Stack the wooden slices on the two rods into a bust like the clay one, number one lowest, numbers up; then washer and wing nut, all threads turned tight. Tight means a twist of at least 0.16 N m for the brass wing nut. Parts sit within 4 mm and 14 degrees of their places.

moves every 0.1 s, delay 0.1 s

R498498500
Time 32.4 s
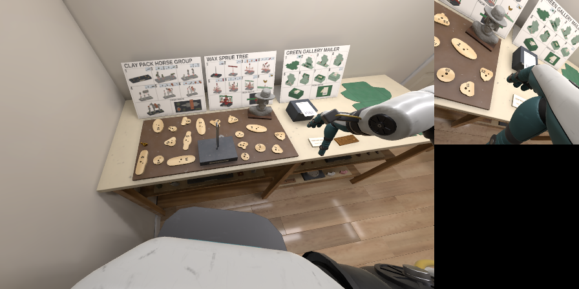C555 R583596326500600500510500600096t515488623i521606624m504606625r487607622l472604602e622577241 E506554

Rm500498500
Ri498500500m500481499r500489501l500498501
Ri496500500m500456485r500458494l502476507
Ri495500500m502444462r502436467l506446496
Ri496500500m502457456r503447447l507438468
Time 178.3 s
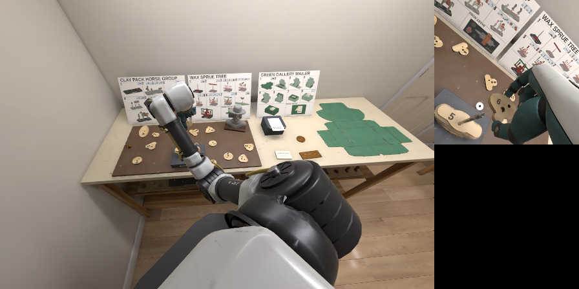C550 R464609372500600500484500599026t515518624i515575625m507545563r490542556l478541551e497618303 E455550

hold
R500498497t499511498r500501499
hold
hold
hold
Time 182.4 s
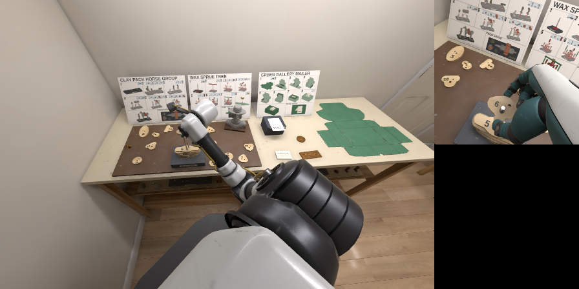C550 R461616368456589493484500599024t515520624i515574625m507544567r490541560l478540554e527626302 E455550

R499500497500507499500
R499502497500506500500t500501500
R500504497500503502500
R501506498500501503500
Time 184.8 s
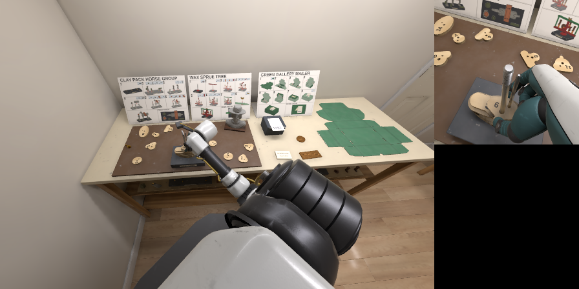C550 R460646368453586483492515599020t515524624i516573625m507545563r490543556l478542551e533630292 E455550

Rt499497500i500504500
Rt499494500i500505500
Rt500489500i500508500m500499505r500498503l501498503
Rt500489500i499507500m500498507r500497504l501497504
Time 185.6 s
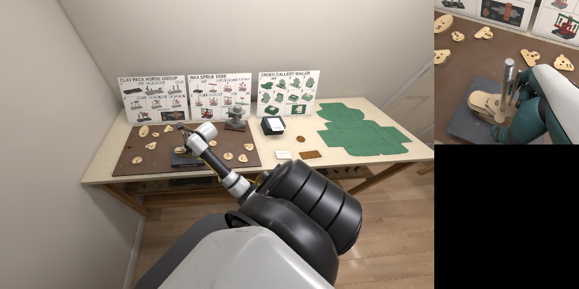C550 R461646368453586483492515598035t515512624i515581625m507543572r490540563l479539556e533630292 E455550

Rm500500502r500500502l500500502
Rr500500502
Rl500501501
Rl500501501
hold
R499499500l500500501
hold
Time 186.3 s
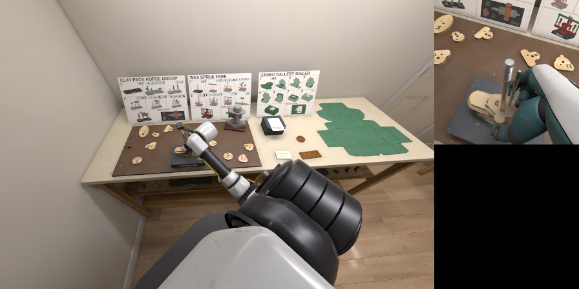C550 R461646368453587483492515599034t515513625i515580625m507543574r490540566l478539559e533630292 E455550

hold
hold
R506492500
R514485502
R522477506501498498500
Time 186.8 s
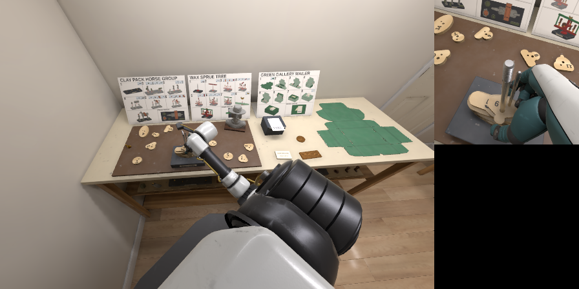C550 R462645368453587483492515599034t515513625i515580625m507543574r490540566l478539559e537629294 E455550

R527471509501496496500
R525461512502493494500
R521455514502491492500
R515450516503491491500
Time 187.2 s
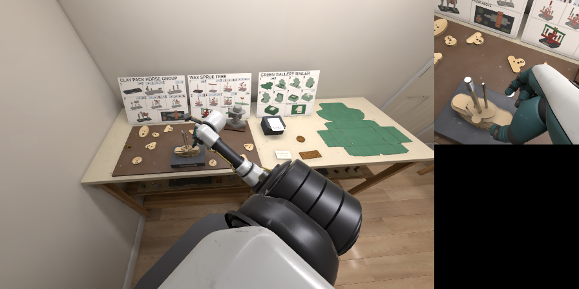C550 R472633372459590482486514598034t515513625i515580625m507543574r490540566l478539559e550619308 E455550

R509449516504493491500
R497455515505498493500
R487464513505503495500
R481483507503507498500
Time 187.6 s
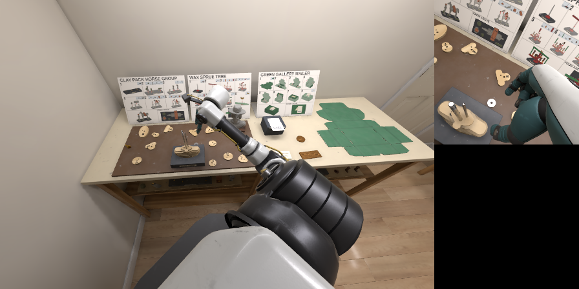C550 R475615379470594485481510598034t515513625i515580625m507543574r490540566l478539559e541614318 E455550

R481497503502508500500
R488504500501506500500
hold
hold
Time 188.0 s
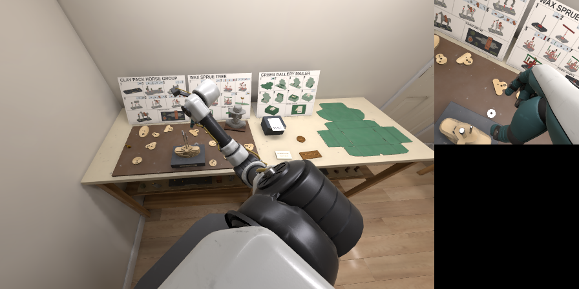C550 R470613381470595489490508599034t515513625i515580625m507543574r490540566l478539559e529617316 E455550

hold
hold
hold
hold
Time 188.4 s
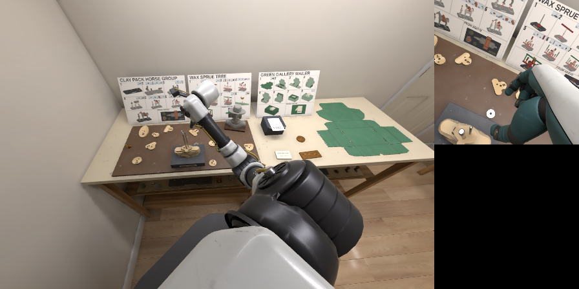C550 R469613381470595490490508599034t515513625i515580625m507543574r490540566l478539559e528617315 E455550

R498498497
hold
hold
hold
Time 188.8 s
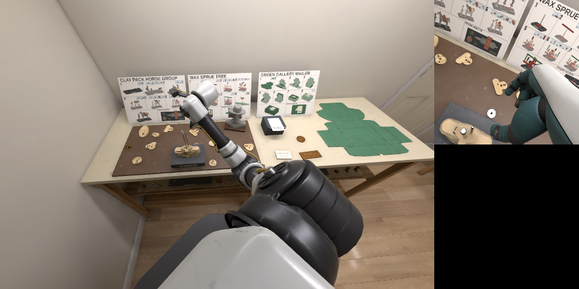C550 R469613381470595490490507599034t515513625i515580625m507543574r490540566l478539559e528618315 E455550

B503497503
B511490511
B522480523
B532472533
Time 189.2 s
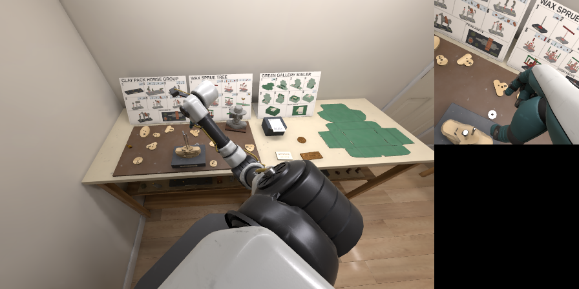C550 R469612381470595490490507599034t515513625i515580625m507543574r490540566l478539559e528618318 E455550

B538468538
B539467538
B534471534
B524479525
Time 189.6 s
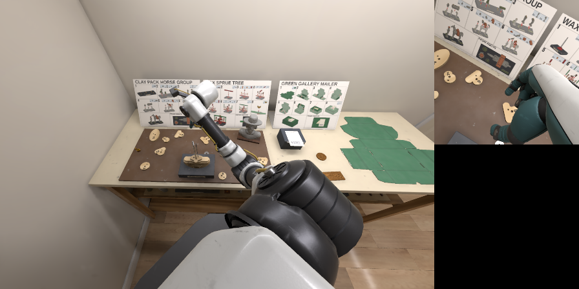C551 R469614381470595489490508599034t515513625i515580625m507543574r490540566l478539559e527617316 E455550

B512489513
hold
hold
hold
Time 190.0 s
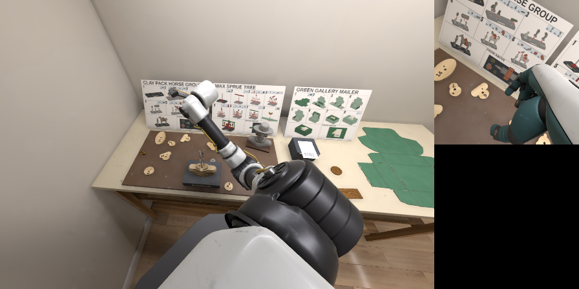C551 R469613378470595490490508599034t515513625i515580625m507543574r490540566l478539559e528618312 E455550

hold
hold
hold
hold
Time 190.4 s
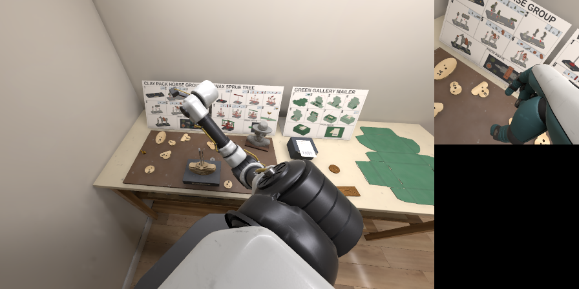C550 R469613381470595490490507599034t515513625i515580625m507543574r490540566l478539559e528617316 E455550

hold
hold
hold
R489507499501504501500
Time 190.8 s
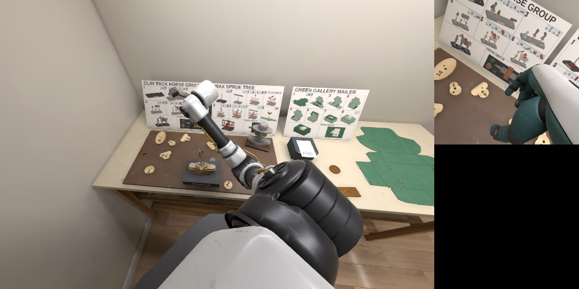C550 R469613381470595490490507599034t515513625i515580625m507543574r490540566l478539559e528618315 E455550

R478516501501509502500
R467527502502512501500
R462533503503513500500
R460538505503512498500
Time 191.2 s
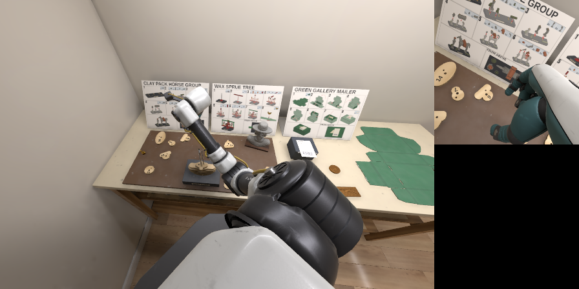C550 R460621382467594495502506600034t515513625i515580625m507543574r490540566l478539559e510622305 E455550

R462539509503510496500
R464540513502507495500
R465542514502505494500
R466542515502504492500
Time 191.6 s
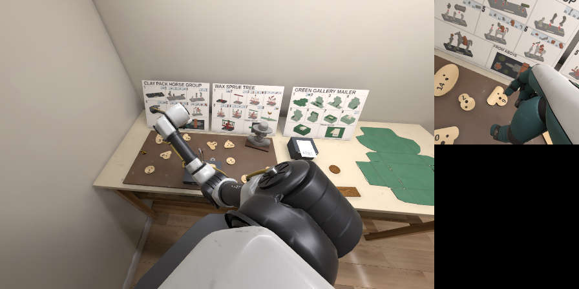C550 R445637387472596501514503599033t515513625i515580625m507543574r490540566l478539559e496620300 E455550

R468541515501503492500
R476534512501502494500
R485526508501501496500
R493514503501501498500
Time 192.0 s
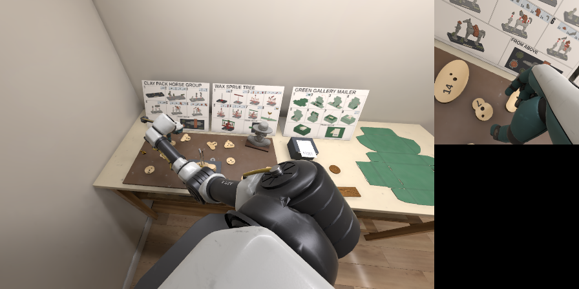C550 R435653392482598502517501598033t515513625i515580625m507543574r490540566l478539559e487613302 E455550

R498504500
hold
hold
hold
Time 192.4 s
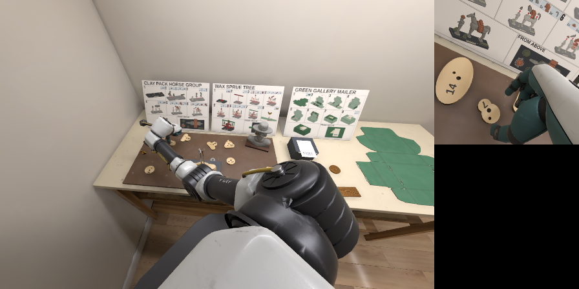C550 R433655393483599503518500598033t515513625i515580625m507543574r490540566l478539559e486612303 E455550

hold
R501498500
hold
R501498500
hold
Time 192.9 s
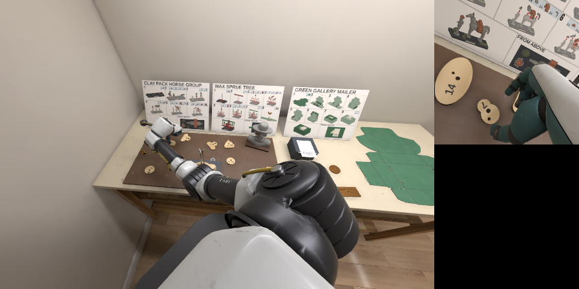C550 R434656393483599503518500598033t515513625i515580625m507543574r490540566l478539559e486612303 E455550

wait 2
R495507499500504500500t500502500i500497500
R491516499500508500500t501507499i501493499m500500498r500500498l501500499
R492521499500507500500t500502500i500498500m499500500r499500500l501500500
R496519499501504500500i500501500r500500501
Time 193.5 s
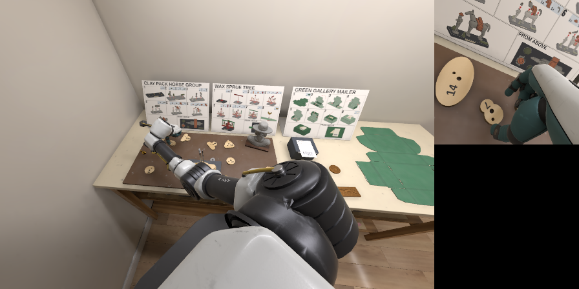C550 R431660393483599504525500597028t515517624i515576625m507543573r490540565l479539559e483609304 E455550

R499516499t500498500m500500501r500500501l500500501
R500512498
hold
hold
